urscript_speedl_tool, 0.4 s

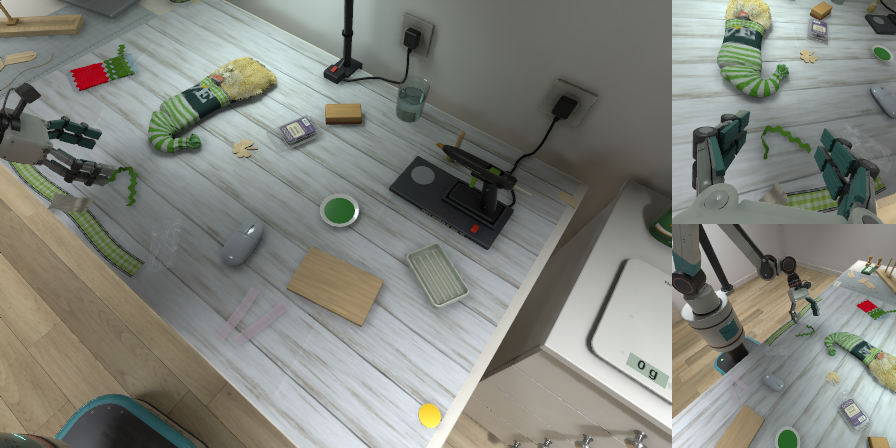R -483 607 523, 55 77 32, 50 0 -87, 100. Camera 1463, 0 86 51, 100 0 0

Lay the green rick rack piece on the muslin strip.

speedl(in_tool([0.003, 0.002, 0.045, -0.02, 0.00, 0.02]), a=5)
rq_move(128)
